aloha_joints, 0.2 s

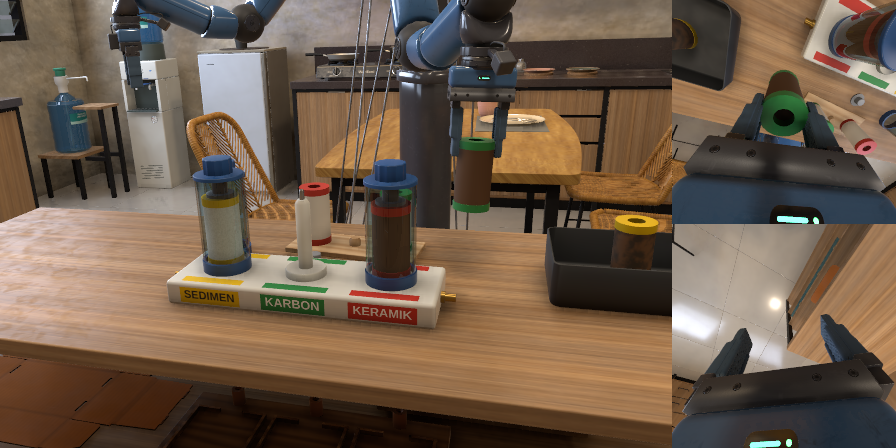R joints -7 35 79 0 -114 7, 620 -150 294, 0 0 -100, 0 100 0, 94. L joints 78 18 93 3 -110 164, 188 664 218, 6 1 -100, 88 -48 5, 53. Torso joints 830. Base. Camera 732 1419 409, -35 -88 -32, -92 39 -4
[1.362, 0.313, 1.629, 0.060, -1.919, 2.871, 0.56, -0.121, 0.616, 1.380, 0.001, -1.997, 0.121, 1.00, 0.830, 0.000, 0.000, 0.000]

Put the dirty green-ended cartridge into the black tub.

[1.461, 0.352, 1.537, 0.035, -1.874, 2.856, 0.46, -0.121, 0.616, 1.381, 0.000, -1.997, 0.121, 1.00, 0.831, 0.000, 0.000, 0.000]
